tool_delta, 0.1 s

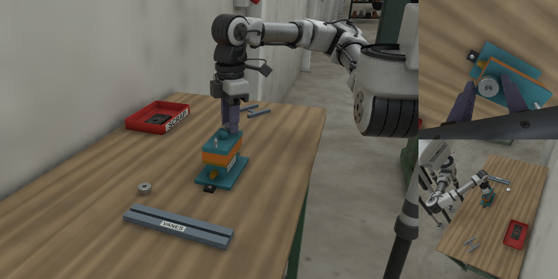R 45 327 762, 0 100 0, 33 0 -95, 40. Base. Camera 1316, -1 43 90, 100 2 0

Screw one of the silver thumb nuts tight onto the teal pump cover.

R500500500500500445500 B500500500
